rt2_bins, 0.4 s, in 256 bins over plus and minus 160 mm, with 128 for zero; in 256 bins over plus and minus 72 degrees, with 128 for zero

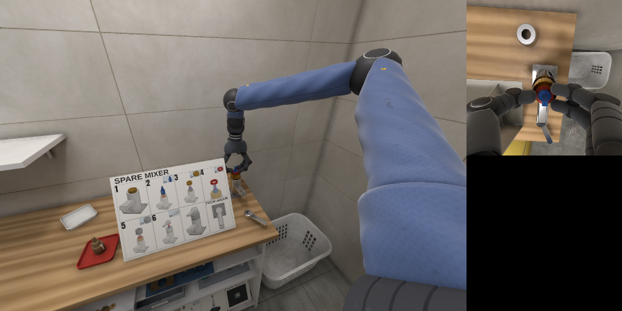R 752 -404 139, 1 0 -100, -17 -99 0, 23, tips 0 -24 159, 15 20 161, -15 22 161. Base. Camera 135 -51 615, 77 -43 -48, -49 -87 0

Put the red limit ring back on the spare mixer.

0 128 128 128 128 128 128 24 128 78 144 128 180 143 128 178 145 128 128 128
